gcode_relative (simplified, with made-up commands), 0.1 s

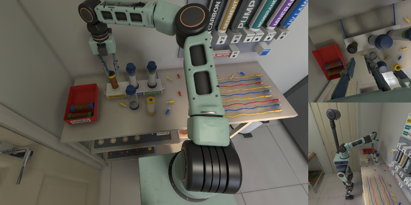R 545 270 223, -2 0 -100, 0 -100 0, 36. Base. Head -8 57. Camera -11 126 743, 54 -7 -84, -13 -99 0

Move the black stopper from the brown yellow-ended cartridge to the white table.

G91 G1 X7.7 Y4.2 Z-9.6 A-0.4 B-0.3 C0.0 S35.6
